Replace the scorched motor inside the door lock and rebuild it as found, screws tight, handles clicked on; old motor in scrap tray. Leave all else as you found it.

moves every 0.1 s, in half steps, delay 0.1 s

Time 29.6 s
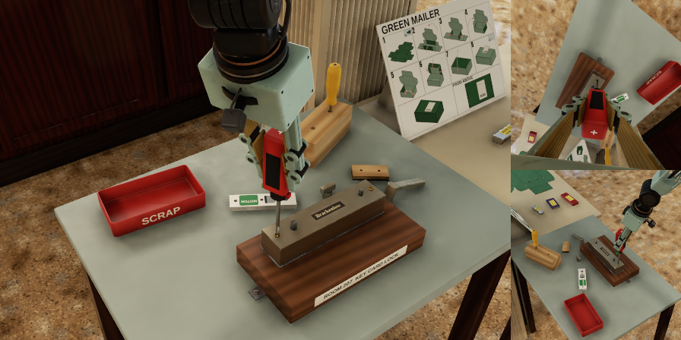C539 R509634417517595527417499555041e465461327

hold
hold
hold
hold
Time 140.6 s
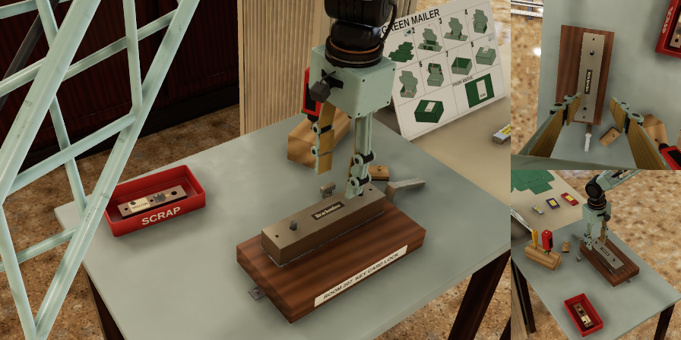C539 R540659448500600499445500583073e495502367

R548502600
R547504598
R547510598
R548518596
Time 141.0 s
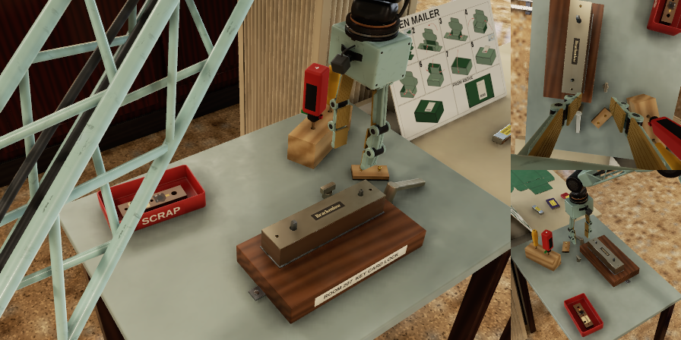C539 R550659468499600498445501583073e500519379

R543542585
R531572561
R517590537
R507586514
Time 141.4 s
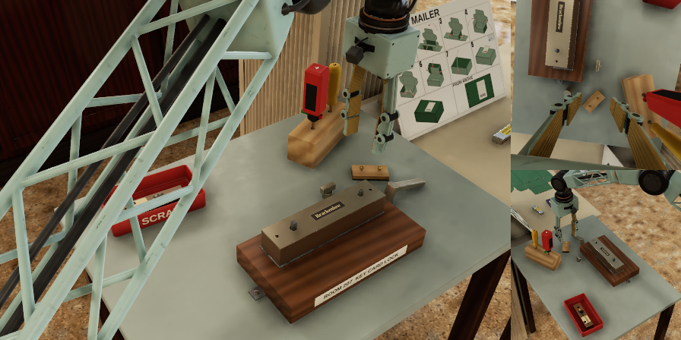C539 R558667485499600498445501583073e506543389

R502562503
R501532502
R500510500
hold
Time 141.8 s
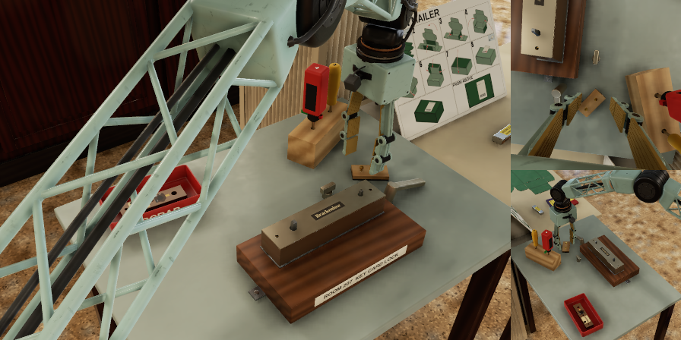C539 R559680487500600499445501583073e507550392

hold
hold
R500508500500500500460
R502516499500498500460
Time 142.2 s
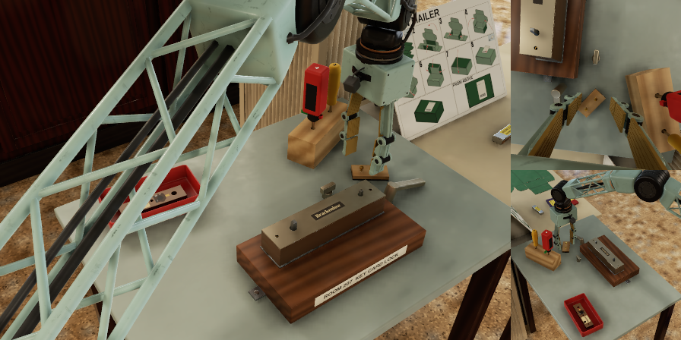C539 R559680487500600500445500583073e507549392

R502524499500498500460
R499524498500500500460
R497516499500500500466
hold
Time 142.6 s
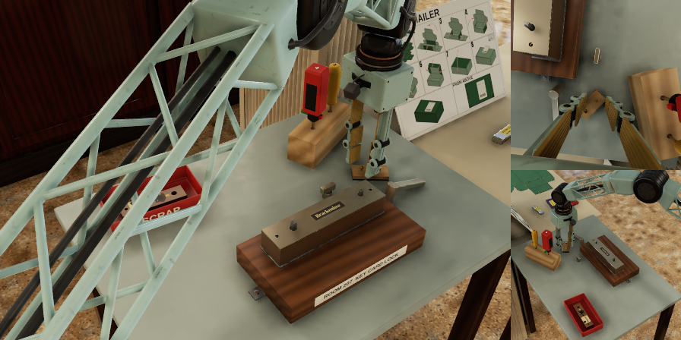C539 R559684487500600500444500583042e507552392

hold
hold
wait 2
R500500500500500500478
hold
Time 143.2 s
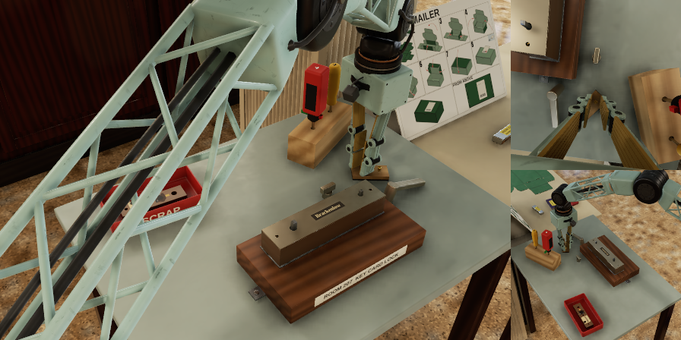C539 R559685487500600500444500583022e507552392

hold
hold
hold
hold
